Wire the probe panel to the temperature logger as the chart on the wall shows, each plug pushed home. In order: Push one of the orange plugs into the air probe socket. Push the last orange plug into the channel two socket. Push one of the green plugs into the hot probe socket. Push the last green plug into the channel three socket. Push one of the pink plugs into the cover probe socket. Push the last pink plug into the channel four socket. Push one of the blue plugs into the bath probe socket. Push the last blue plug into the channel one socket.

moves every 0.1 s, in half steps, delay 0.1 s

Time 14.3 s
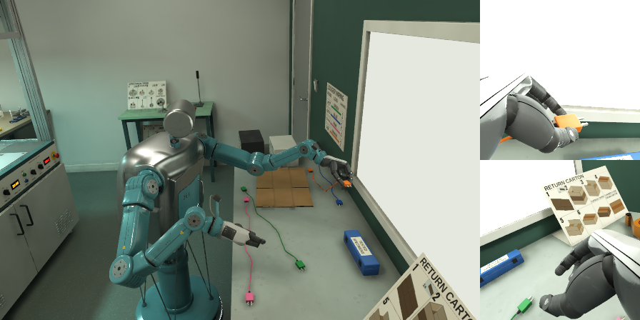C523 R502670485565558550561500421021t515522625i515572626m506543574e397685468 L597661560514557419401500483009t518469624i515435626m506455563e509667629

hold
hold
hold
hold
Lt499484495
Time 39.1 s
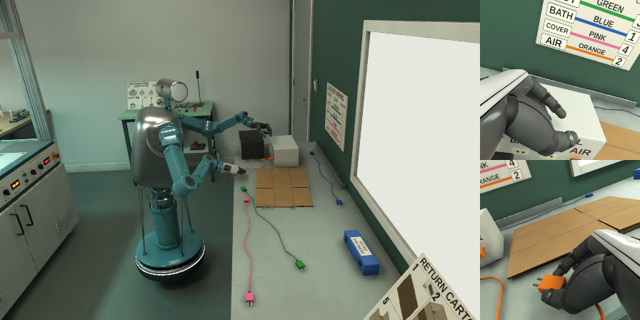C523 R487708702557554562574500433010t516529625i516564625m507546562e415686622 L530672751528553420406500467012t515473624i515433626m507457574e435676814

B495571462
B495572462
B495573462
B495573461
B495573461
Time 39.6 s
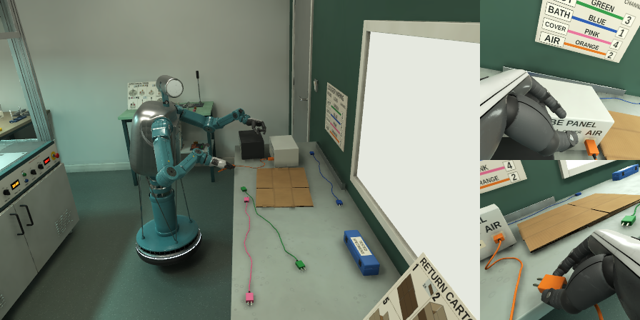C523 R471708722565554553563500422010t516529625i516564625m507546562e388686654 L521672764516553417402500481012t515473624i515433626m507457574e436676841

B495572462
B495571463
B495569463
Rt503517495m500499501 B495568464
B495566465
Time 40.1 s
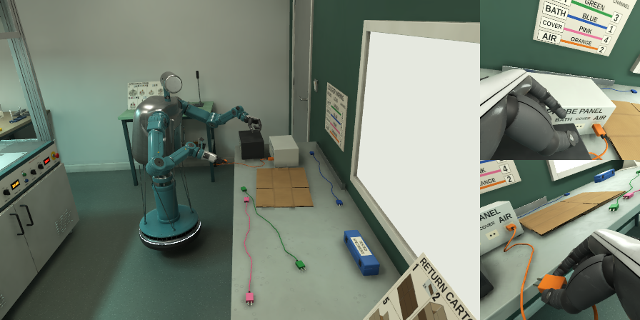C523 R459708744572554543551500414010t516529625i516564625m507546562e367686688 L515672778504553416400500496012t515473624i515433626m506457574e442676867

B495564466
B495561468
B496558469
B496555471
B496552473
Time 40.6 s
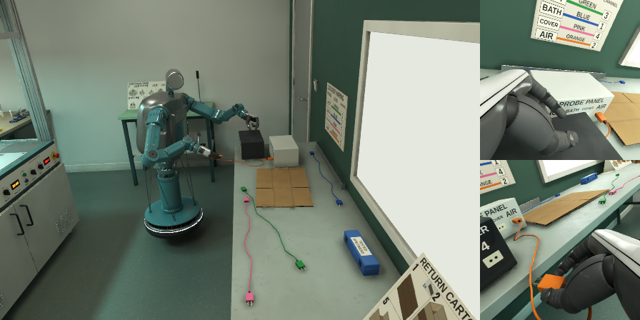C523 R451708764577554534540500408010t518529625i516564625m507545563e353686720 L511672791493553416400500508012t515473624i515433626m507457574e449676888

B496548474
B496544476
B496540479
B497536481
B497532483
